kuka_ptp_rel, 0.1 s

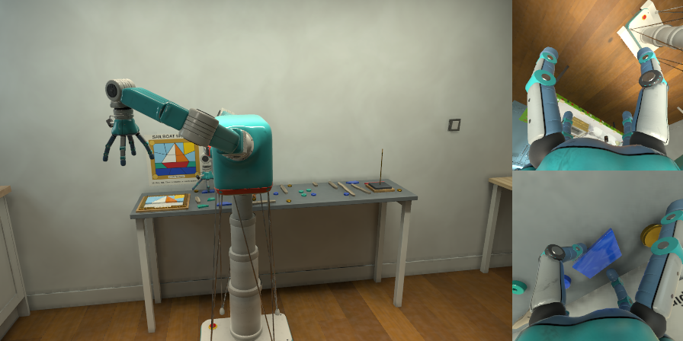R joints 14 98 -76 93 100 -27 79, 181 -642 19, -1 -1 -100, 9 -100 1, 45, tips 0 -30 123, 97 0 108, 0 29 123, -96 0 108. L joints 92 92 -62 99 -68 110 -57, 389 429 485, 0 0 -100, 0 -100 0, 126, tips 0 73 123, 73 0 123, 0 -73 123, -73 0 123. Torso joints 551. Base. Camera 93 1608 738, -10 -96 -26, -99 11 -2

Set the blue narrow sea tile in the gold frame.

R: GRIP(35.8)
R: SET_thumb({thumb_x 0.0, thumb_y 1.0, thumb_z 0.0})
